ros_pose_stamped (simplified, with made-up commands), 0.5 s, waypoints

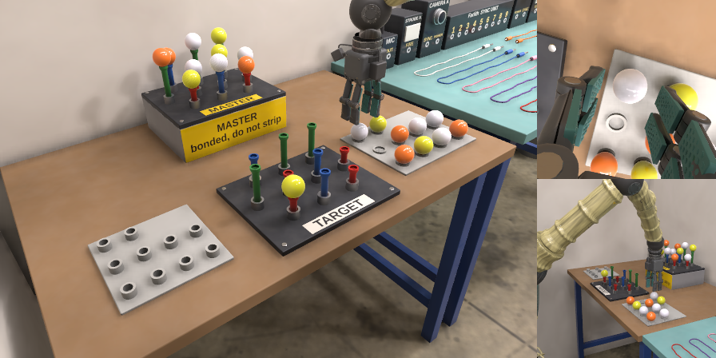R 673 -365 79, 0 1 -100, -29 -96 -1, 54. Camera 257 476 514, 54 -63 -56, -78 -63 -4
pose: {position: {x: 0.6730, y: -0.3654, z: 0.0792}, orientation: {x: -0.989, y: 0.147, z: 0.001, w: 0.004}}
gripper: {position: 0.0537}

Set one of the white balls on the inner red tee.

pose: {position: {x: 0.6738, y: -0.3698, z: 0.0270}, orientation: {x: -0.989, y: 0.147, z: -0.001, w: 0.001}}
